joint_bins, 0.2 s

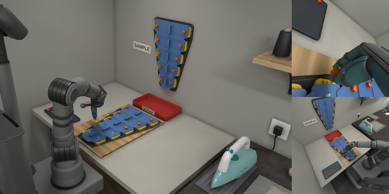R joints -57 -11 -33 131 32 31 -60, 357 203 66, 0 1 -100, 50 86 1, 10, tips 12 28 105, 18 50 107, 3 49 105. Torso joints 483. Base. Camera -379 -830 809, 66 60 -44, 69 -73 4

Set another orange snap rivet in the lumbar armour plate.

130 127 119 131 130 131 116 0 128 128 128 128 128 128 128 128 128 128 128 128 128
